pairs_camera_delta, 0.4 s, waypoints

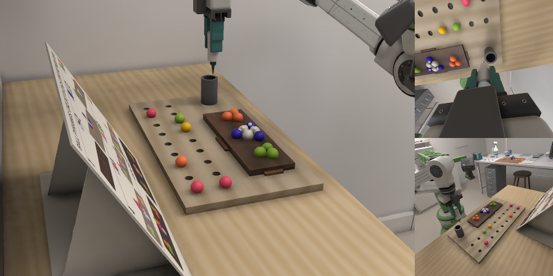R 15 -221 1268, -1 90 44, -33 -42 85, 27. Camera 532, 1 -90 -44

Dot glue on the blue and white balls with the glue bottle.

position x=-8 y=-4 z=+21 rotation rx=+0.1 ry=-0.3 rz=+0.0 grip=-3
